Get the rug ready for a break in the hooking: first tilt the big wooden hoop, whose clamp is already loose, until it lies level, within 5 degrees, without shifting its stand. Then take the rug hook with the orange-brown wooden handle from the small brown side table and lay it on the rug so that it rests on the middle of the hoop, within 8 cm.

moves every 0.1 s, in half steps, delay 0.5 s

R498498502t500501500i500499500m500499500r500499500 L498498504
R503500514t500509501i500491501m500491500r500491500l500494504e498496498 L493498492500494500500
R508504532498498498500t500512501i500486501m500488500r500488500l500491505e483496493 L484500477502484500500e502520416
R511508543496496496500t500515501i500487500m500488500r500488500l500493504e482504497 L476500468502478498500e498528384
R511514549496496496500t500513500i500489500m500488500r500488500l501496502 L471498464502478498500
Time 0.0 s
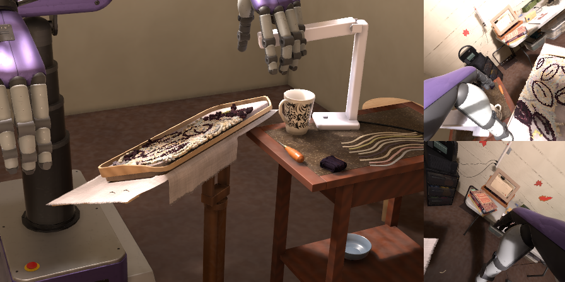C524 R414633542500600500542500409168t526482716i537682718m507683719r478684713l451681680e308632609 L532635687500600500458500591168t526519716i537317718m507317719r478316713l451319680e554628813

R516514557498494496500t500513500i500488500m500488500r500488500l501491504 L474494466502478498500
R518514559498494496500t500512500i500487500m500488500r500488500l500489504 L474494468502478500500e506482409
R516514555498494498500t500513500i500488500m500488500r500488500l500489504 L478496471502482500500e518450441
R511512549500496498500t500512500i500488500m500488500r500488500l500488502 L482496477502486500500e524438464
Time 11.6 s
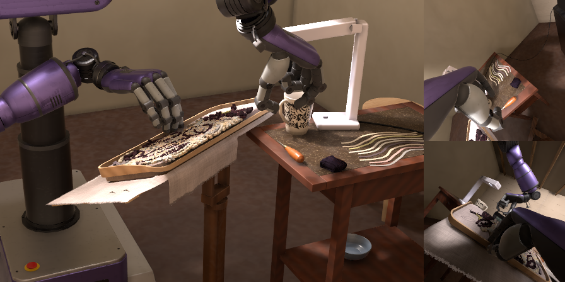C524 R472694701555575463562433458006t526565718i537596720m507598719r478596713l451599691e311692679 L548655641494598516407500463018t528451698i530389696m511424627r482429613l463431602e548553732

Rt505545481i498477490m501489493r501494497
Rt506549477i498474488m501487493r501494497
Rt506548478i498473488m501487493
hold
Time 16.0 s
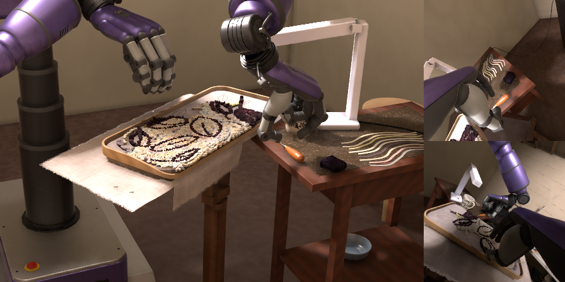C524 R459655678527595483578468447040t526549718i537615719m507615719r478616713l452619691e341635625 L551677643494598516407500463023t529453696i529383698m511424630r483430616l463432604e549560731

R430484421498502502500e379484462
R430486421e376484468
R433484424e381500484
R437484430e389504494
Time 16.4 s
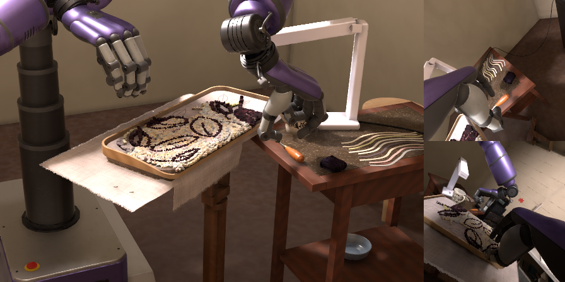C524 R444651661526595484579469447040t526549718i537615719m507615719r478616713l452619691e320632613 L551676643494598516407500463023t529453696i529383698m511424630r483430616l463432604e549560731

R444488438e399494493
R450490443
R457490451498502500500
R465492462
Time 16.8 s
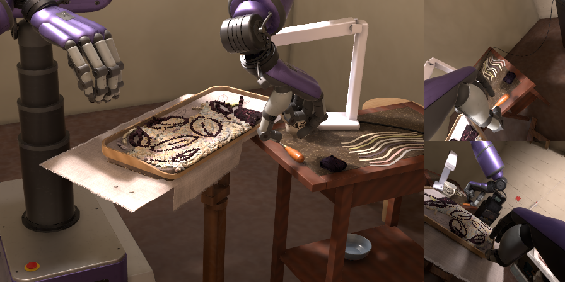C524 R431649646526595483579469447040t526549718i537615719m507615719r478616713l452619691e295629605 L551676643494598516407500463023t529453696i529383698m511424630r483430616l463432604e549560731

R479494479
hold
hold
hold
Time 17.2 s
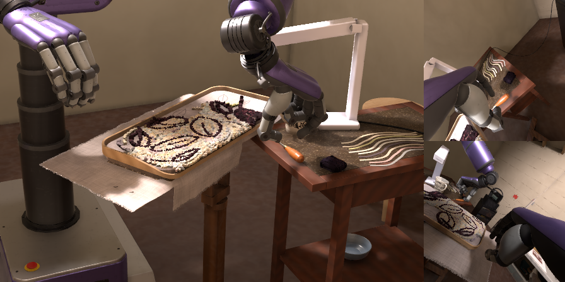C524 R417646630526595483579469447040t526549718i537615719m507615719r478616713l452619691e273627604 L551676643494598516407500463023t529453696i529383698m511424630r483430616l463432604e549560731

L508510505
R500498502 L519524509
L521536511
L515536509e493526482
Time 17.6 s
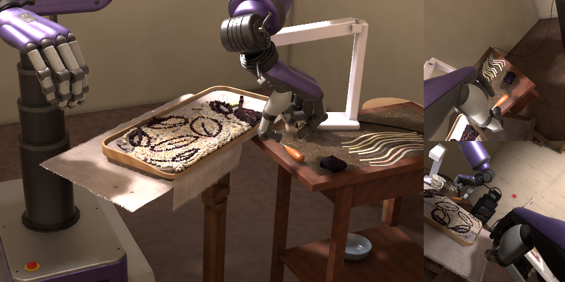C524 R413645626526595483579469447040t526549718i537615719m507615719r478616713l452619691e264626604 L551676643494598516407500463023t529453696i529383698m511424630r483430616l463432604e549560731

L506530506e488524475
L500524504
L500522502
L500518502
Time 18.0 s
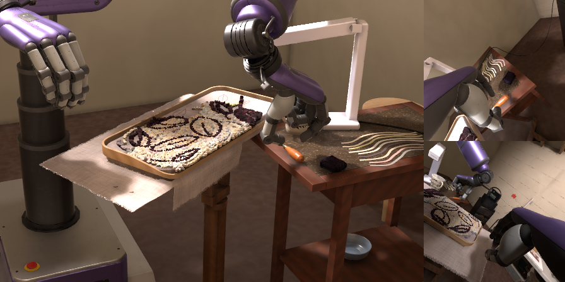C524 R413645626526595483579469447040t526549718i537615719m507615719r478616713l452619691e265626604 L554680644494598517407500462023t529453696i529383698m511424630r483430616l463432604e549561731

L498508502
hold
L498498502
hold
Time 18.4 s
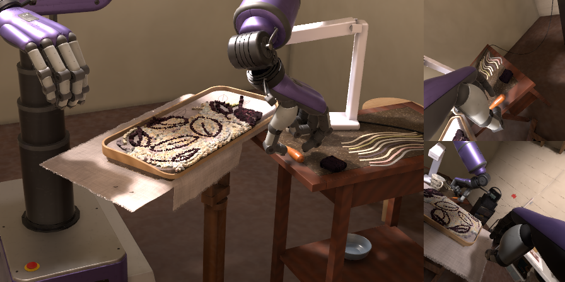C524 R413645626526595483579469447040t526549718i537615719m507615719r478616713l452619691e265625604 L555687645493598517407500462023t529453696i529383698m511424630r483430616l463432604e549564731

Lt500498500i500504500
Lt501497500i501505500
Li501505500
Lt501494500i501505500
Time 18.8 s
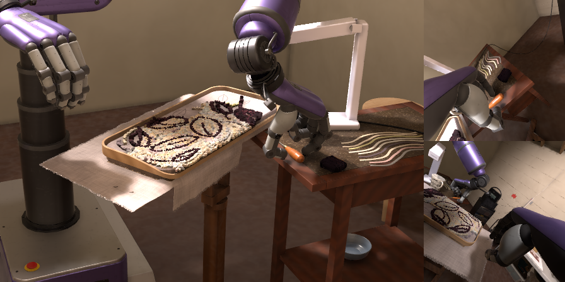C524 R413645626526595483579469447040t526549718i537615719m507615719r478616713l452619691e265626604 L555689645494598516407500463023t529453696i529383698m511424630r483430616l463432604e549566730

Lt500495500i500505500
Li500505500
Lt500498500i500505500
Lt500498500i500506500
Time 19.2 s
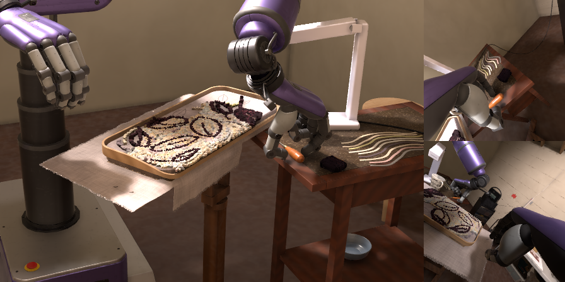C524 R413645626526595483579469447040t526549718i537615719m507615719r478616713l452619691e265626604 L555689645494598516407500463019t529451695i530386698m511424630r483430616l463432604e549566730

Lt500497500i501506499
Lt500497500i501506499
Lt500496500i501506500
Lt500500499i500501499
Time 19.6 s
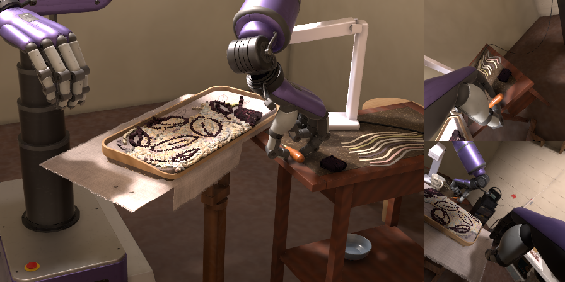C524 R413645626526595483579469447040t526549718i537615719m507615719r478616713l452619691e265626604 L555689645494598516407500463012t529446695i530392698m511424630r483430616l463432604e549566730

Lt500497498i500504497m500500497r500500497l500499497
Lt501494498i501507496m500501494r500500495l501499495
Lt501492498i501507497r500500495
L498490502t501491497i501508497m500500494r500500495l501499496
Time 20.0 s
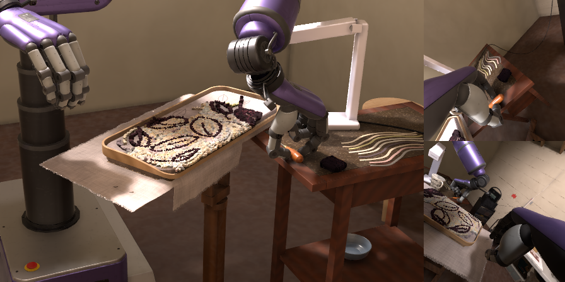C524 R413645626526595483579469447040t526549718i537615719m507615719r478616713l452619691e265626604 L555689645494598516407500463006t529443696i531397698m511424629r483430616l463432604e549566730

L498480502t501491497m500500494r500499495l501499496
L500468502i501508497m500500494r500499495l501499496
L500458504m500500495r500499495l501499496
Re494502500 L500448502m500500495r500499495l500499496e489486485
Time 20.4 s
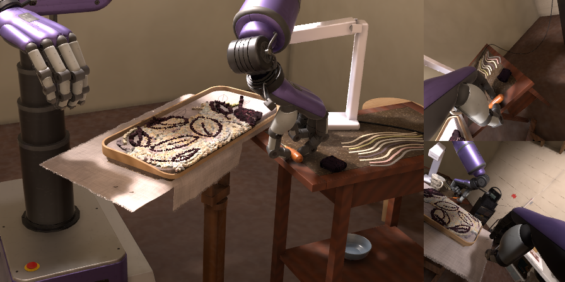C524 R413645626526595483579469447040t526549718i537615719m507615719r478616713l452619691e265626604 L556690645494598516407500463005t529443695i531399697m511424625r483430612l463431601e549566730

L498442502m500500495r499499495l500499496e489480487
L498442502m500499496r499499496l500499496e489482487
L500448502m500498497r499498497l500499497
L500468500
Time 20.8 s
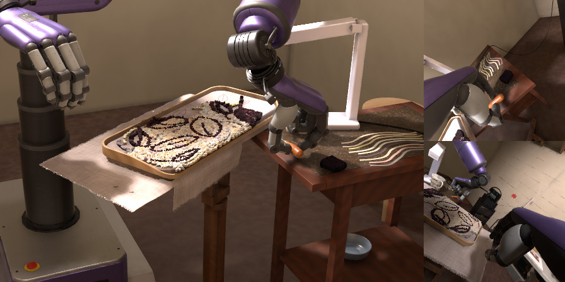C524 R413645626526595483579469447040t526549718i537615719m507615719r478616713l452619691e265626604 L556685645494599516407501463004t530442695i531399697m511425618r483429606l463430596e550564731

L498490502m500498498r500497498l500499499
hold
hold
L482482505500502500500
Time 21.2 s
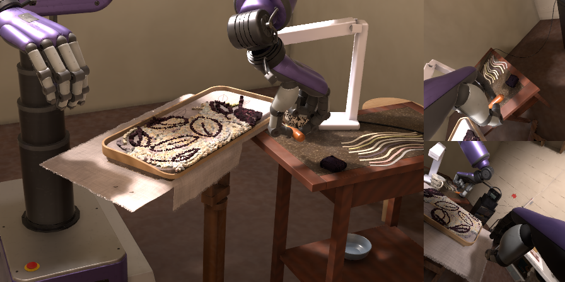C524 R413645626526595483579469447040t526549718i537615719m507615719r478616713l452619691e265626604 L556673645494599515407500463004t530442695i531399698m511424612r483428600l462428590e550558734

L461466511500506500500
L439460514500510500500
L425466517500514500500e487488479
L413478520502516500500e484488475
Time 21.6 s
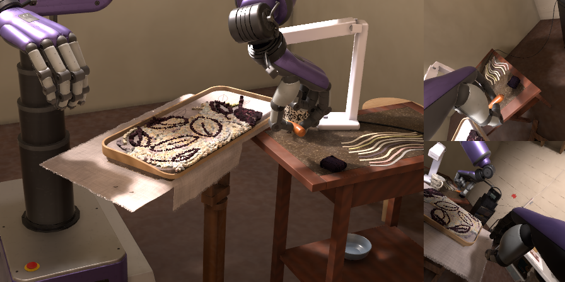C524 R413645626526595483579469447040t526549718i537615719m507615719r478616713l452619691e265626604 L556671645494598516407500463005t530442695i531399698m511421610r483425598l461427589e550556734

L405486523502518502500e484494473
L401492523504518504500e482498467
L401498523504518504500
L401498521504518504500
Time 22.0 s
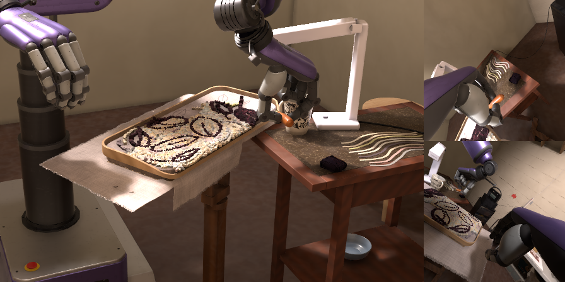C524 R413645626526595483579469447040t526549718i537615719m507615719r478616713l452619691e265625604 L546664647495599515405500468005t530442695i531399698m511421610r483425598l461427589e551554736

L401500523504518504500
L403500523504518504500e467482452
L405504521504516504500e456464447
L413508518502514504500e463480452
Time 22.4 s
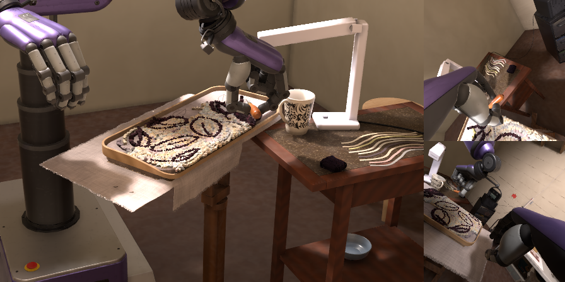C524 R413645626526595483579469447040t526549718i537615719m507615719r478616713l452619691e265625604 L526662652498599515402501481005t530442695i531399698m511421610r483425598l461427589e549549735

L425516517502512504500
L443528516504510506500
L457536511504506506500
L474540506
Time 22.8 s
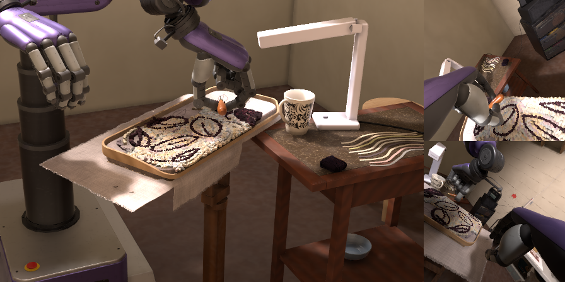C524 R414645626526595483579469447040t526549718i537615719m507615719r478616713l452619691e265625604 L506662656501599516400502496005t530442695i531399698m511421610r483425598l461427589e544546729

L490540505
L498532504
L498522504
L498508502
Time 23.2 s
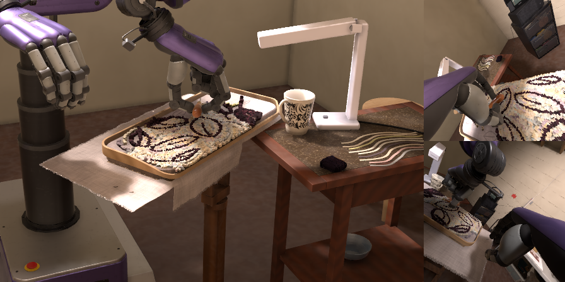C524 R413645626526595483579469447040t526549718i537615719m507615719r478616713l452619691e265625604 L491667660502599517400502504005t530442695i531399698m511421610r483425598l461427589e538543720

hold
hold
Lt500494498i501506498
Lt500498499i500502499
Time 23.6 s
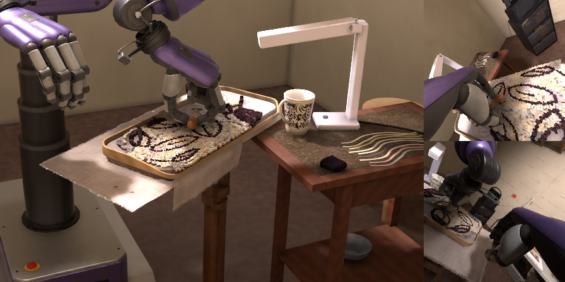C524 R413645626526595483579469447040t526549718i537615719m507615719r478616713l452619691e265626604 L489675660501598518400500505005t530442695i531399698m511421610r483425598l461427589e536549716

Lt500501500i500499500
Lt500502500i500498500
Lt501503500i500497500
Lt500504500i499496500
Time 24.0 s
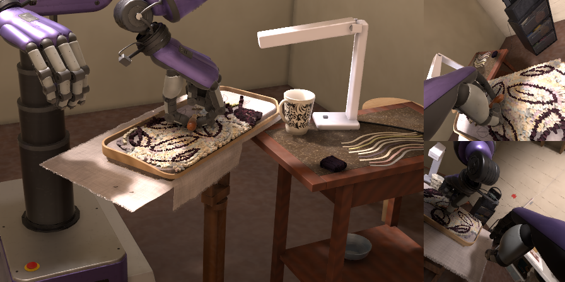C524 R413645626526595483579469447040t526549718i537615719m507615719r478616713l452619691e265625604 L489676660501598518400500505005t530442695i531399698m511421610r483425598l461427589e537550716

Lt499511500i498487499m500502509r500500505l501503506
Lt499508500m500501510r500502506l501502505
Li499491500m500501510r500504512l501503510
Lm500500510r499501507l501501506
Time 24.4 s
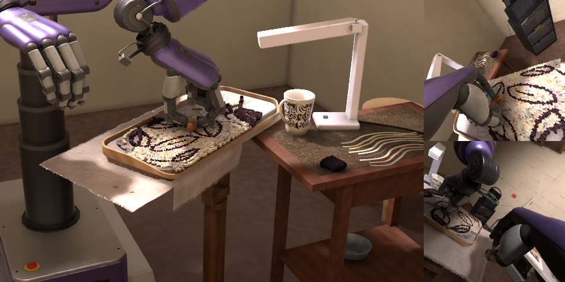C524 R413645626526595483579469447040t526549718i537615719m507615719r478616713l452619691e265625604 L489676660501598518400500505008t529444695i531397698m511421610r483425598l461427589e537550717

L498496502m500501509r499499506l500500505
L498482500m500501507r500500504l501500503e494492494
L500462502r500500503l501500503
L498442506r500501503
